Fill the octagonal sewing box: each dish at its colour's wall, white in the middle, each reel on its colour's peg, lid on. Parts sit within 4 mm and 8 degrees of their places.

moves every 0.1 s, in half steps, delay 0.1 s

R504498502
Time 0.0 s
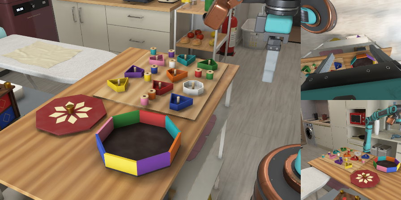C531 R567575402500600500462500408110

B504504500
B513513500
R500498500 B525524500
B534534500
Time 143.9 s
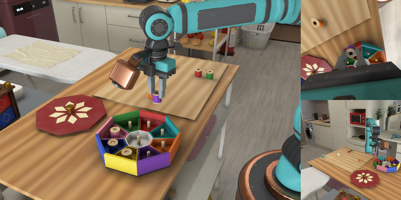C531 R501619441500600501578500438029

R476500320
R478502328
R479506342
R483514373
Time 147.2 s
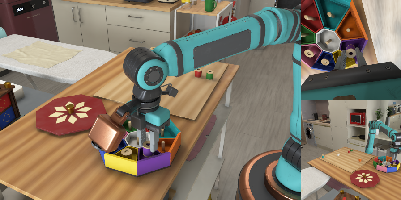C531 R496633402501600500578500438029

R502528502
R502518502500500502510
R502508500500500502507
hold
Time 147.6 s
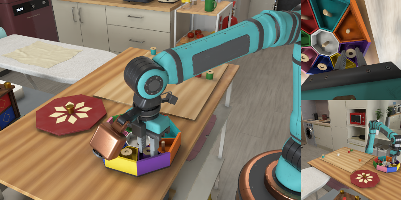C531 R496638402500600500578500438036

R504498500
hold
hold
R502488502
R502480502
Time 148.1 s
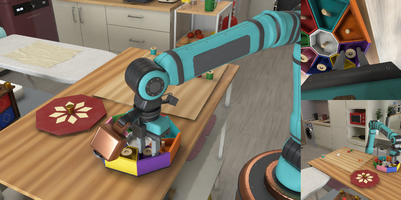C531 R496638402500600500578500438036

R502468502
R504460504
R503450516
R503444538500500500507
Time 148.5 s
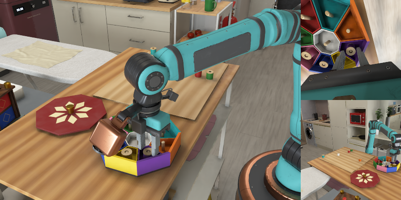C531 R496633403500600500578500438036

R505448580
R506456619
R508472653
R508482671
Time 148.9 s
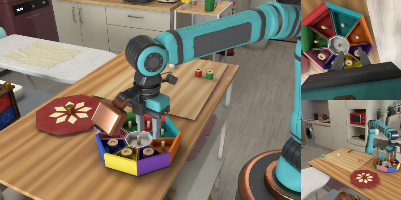C531 R496626417500600500578500438043

R508492679
R508494683
R508498683
R508498685
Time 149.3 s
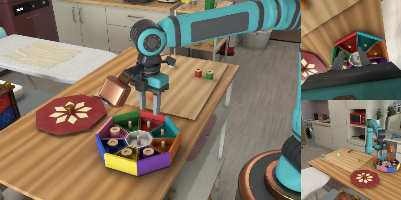C531 R497625448500600499578500438043

R508498685
R508500683
R508512673
R508526655
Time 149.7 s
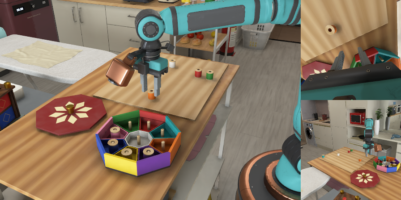C531 R498626473500600499578500438043

R506540617
R505550577
R503546538
R503538516
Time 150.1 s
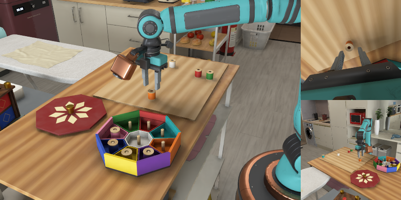C531 R499634488500600500578500438043

R502522506
hold
hold
hold
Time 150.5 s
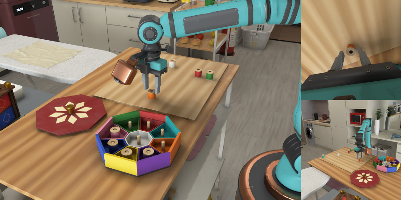C531 R499636488500600500578500438043

R502498500
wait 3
R502504500
R504510500
R504512500
R504510500
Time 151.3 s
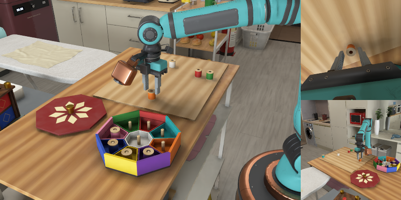C531 R499637488500600500578500438043

hold
hold
hold
R502498500500500500460
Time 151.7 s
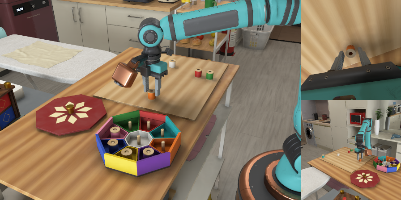C531 R499638488500600500578500438043

R502498500500500500460
R502498500500500500461
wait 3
R502484502
R502468502
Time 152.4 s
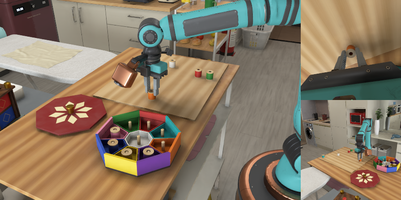C531 R499638488500600500578500438029

R502448502
R502434498
R505422480
R507418456
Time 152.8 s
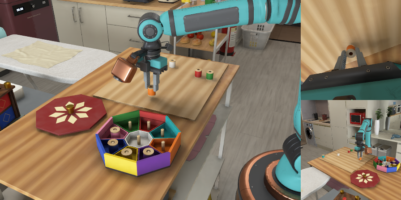C531 R499631488500600500578500438029

R512426413
R514442375
R519464345
R522480329
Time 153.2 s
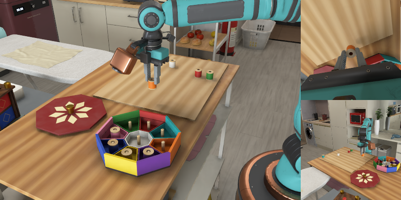C531 R500620475500600501578501438029

R522492323
R522498321
R522498321
R522498323
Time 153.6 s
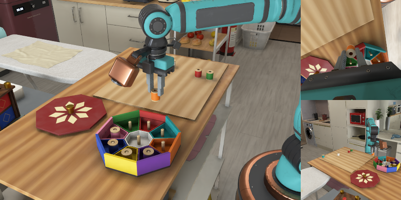C531 R503619448500600501578501438029

R522500329
R521506343
R516516375
R512520409
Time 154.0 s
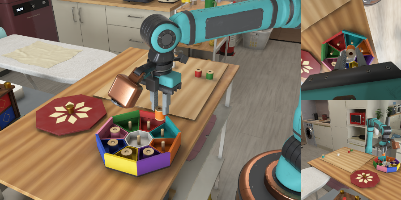C531 R506620422500600501578501438029

R508518446
hold
hold
R504498498
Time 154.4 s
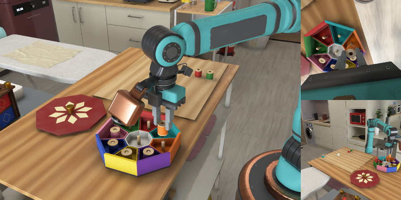C531 R506623413500600500578500438029

hold
hold
R502510500
R502524500
R502534500
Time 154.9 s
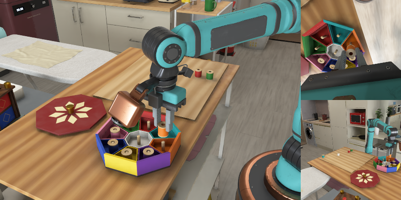C531 R507625413500600500578500438029

R502536502
R504530502
R504524502
hold
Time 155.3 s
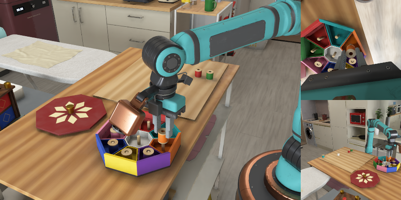C531 R507630413500600500578500438029

hold
hold
hold
R502498500
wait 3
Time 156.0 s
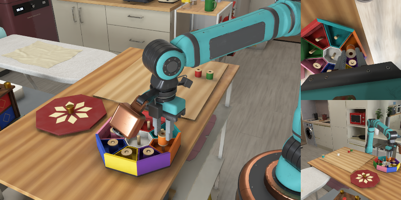C531 R506631413500600500578500438029

R502512502
R502526502
R502536502
R502536502
R502528502
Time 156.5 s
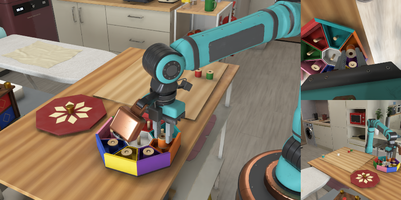C531 R506635413500600500578500438029

R504518502500500500510
R502506500500500500507
R502500500
R502498500
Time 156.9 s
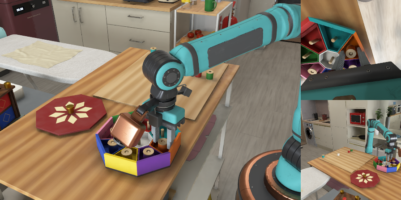C531 R506638413500600500578500438036

hold
hold
R504490502
R504480502
R502468502
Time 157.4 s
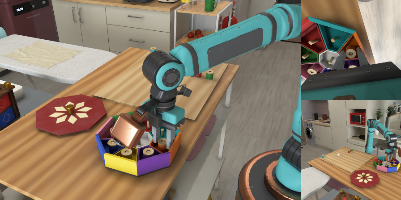C531 R507637413500600500578500438036

R502458504
R501450516
R501444538500500500507
R501448580
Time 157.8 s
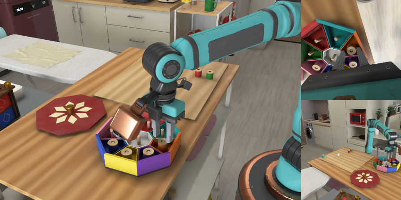C531 R506630416500600500578500438043

R500458620
R498474654
R498484672
R498490680
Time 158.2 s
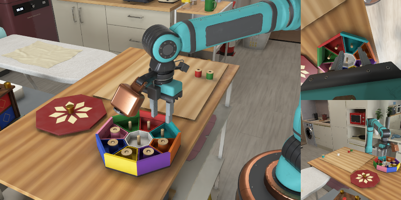C531 R506625438500600500578500438043

R498496682
R498496684
R498498684
R497498686
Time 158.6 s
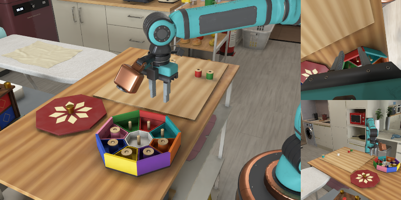C531 R505625466500600499578499438043

R499498686
R497498686
R497498686
R497498686
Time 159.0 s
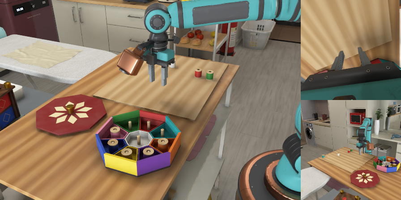C531 R504625494500600499578500438043

R497498686
R497498686
R497498686
R497498686
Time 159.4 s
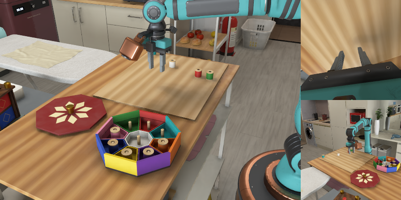C531 R504625519500600499578500438043

R497498686
R497498686
R495500686
R495500686
